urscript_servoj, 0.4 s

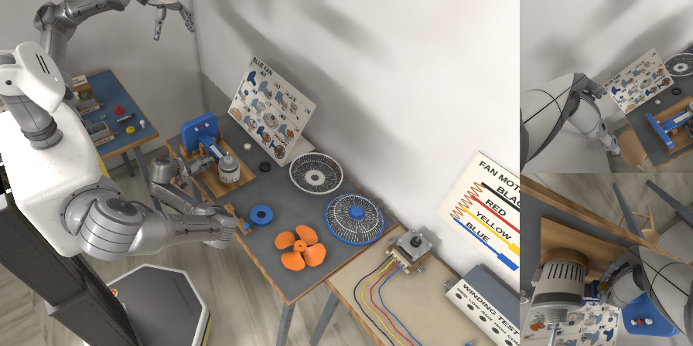R joints 45 3 -98 90 -16 -82 -50, 503 171 875, 100 0 -1, -1 42 -91, 15, tips 16 34 134, 25 66 135, 7 65 135, -11 62 131. L joints 45 87 -8 130 84 -93 53, 529 384 1314, 0 0 -100, -100 0 0, 104, tips 9 10 133, 25 -112 135, 7 -113 135, -11 -113 131. Torso joints 813. Base. Camera 121 -718 1959, 36 52 -77, 83 -56 1
servoj([0.7788, 0.0472, -1.7106, 1.5768, -0.2769, -1.4355, -0.8810]) # right
rq_move(219) # right
set_thumb([0.016, 0.034, 0.134]) # right
set_index([0.025, 0.066, 0.135]) # right
set_middle([0.007, 0.065, 0.135]) # right
set_ring([-0.011, 0.062, 0.131]) # right
servoj([0.7891, 1.5191, -0.1412, 2.2642, 1.4704, -1.6228, 0.9178]) # left
rq_move(0) # left
set_thumb([0.009, 0.010, 0.133]) # left
set_index([0.025, -0.112, 0.135]) # left
set_middle([0.007, -0.113, 0.135]) # left
set_ring([-0.011, -0.113, 0.131]) # left
set_torso([0.813])
set_base([0.000, 0.000, 0.0000])

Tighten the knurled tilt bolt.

servoj([0.6052, 0.1962, -1.6080, 1.4568, -1.0486, -0.9353, 0.1491]) # right
rq_move(255) # right
set_thumb([0.017, 0.048, 0.130]) # right
set_index([0.024, 0.059, 0.133]) # right
set_middle([0.007, 0.064, 0.134]) # right
servoj([0.7875, 1.5198, -0.1410, 2.2617, 1.4700, -1.6223, 0.9148]) # left
set_base([0.000, 0.000, -0.0006])
